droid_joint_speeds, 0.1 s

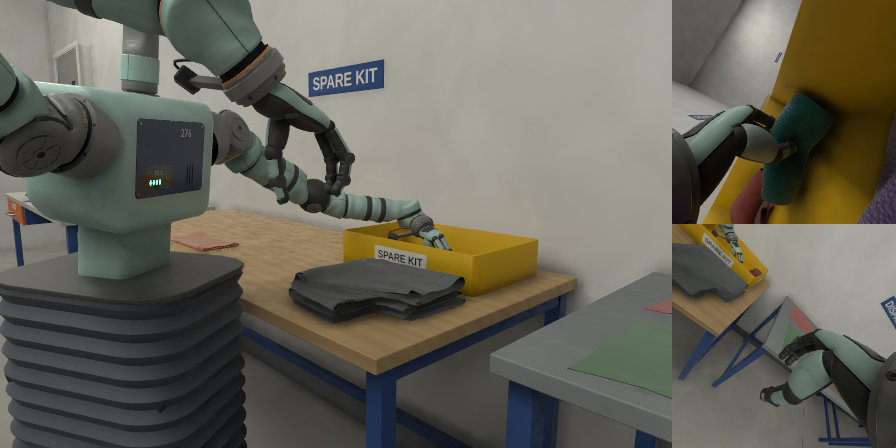R joints -32 130 39 108 154 -41 -23, 464 -252 302, 6 7 -100, 64 76 9, 47, tips 13 10 105, 18 69 105, 4 69 105. L joints 30 53 6 40 138 -88 -80, 530 518 44, 45 -22 -87, -50 74 -45, 1, tips 17 -38 103, 16 -57 105, 2 -48 110. Torso joints 251. Base. Camera 663 -744 349, -32 93 -16, 95 32 0

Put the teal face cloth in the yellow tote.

[0.00, 0.00, 0.00, 0.00, 0.00, 0.00, 0.00, 0.42, 0.000, 0.000, 0.000, 0.000, 0.000, 0.000, 0.000, 0.000, 0.000, -0.16, 0.02, 0.09, 0.04, 0.07, -0.07, -0.05, 1.00, 0.000, 0.000, 0.000, 0.000, 0.000, 0.000, 0.000, 0.000, 0.000, 0.000, 0.000, 0.000, 0.00]
